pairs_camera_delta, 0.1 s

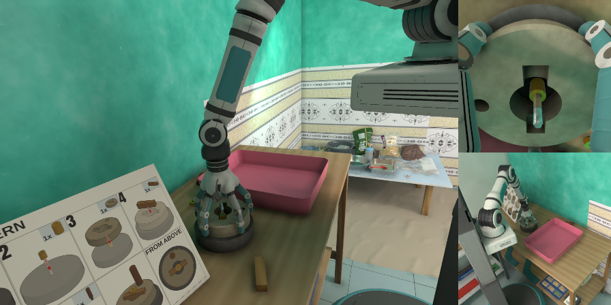R -15 180 754, 10 93 35, -58 -23 78, 143, tips 0 -78 148, 75 -24 148, 47 65 148, -47 65 148, -75 -23 149. Base. Camera 489, -10 -93 -34

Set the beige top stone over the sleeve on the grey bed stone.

position x=+1 y=+1 z=+1 rotation rx=+0.1 ry=+0.0 rz=+0.1 grip=-15 thumb thumb_x=-1 thumb_y=+24 thumb_z=+2 index index_x=-39 index_y=+13 index_z=+1 middle middle_x=-29 middle_y=-34 middle_z=+1 ring ring_x=+29 ring_y=-35 ring_z=+1 little little_x=+39 little_y=+14 little_z=+1 | base forward=+0 left=+0 turn_left=+0.0
